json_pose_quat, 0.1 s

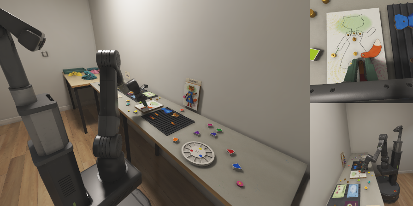R 545 256 844, 46 -7 -88, -14 -99 0, 17. Base. Camera -177 -565 1342, 65 64 -40, 70 -72 -1
{"arm": {"position": [0.545, 0.256, 0.844], "rotation": [0.018, 0.968, -0.068, 0.240], "gripper": 0.017}, "base": [0.000, 0.000, 0.000]}

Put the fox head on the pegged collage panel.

{"arm": {"position": [0.550, 0.233, 0.868], "rotation": [0.017, 0.967, -0.077, 0.241], "gripper": 0.033}}
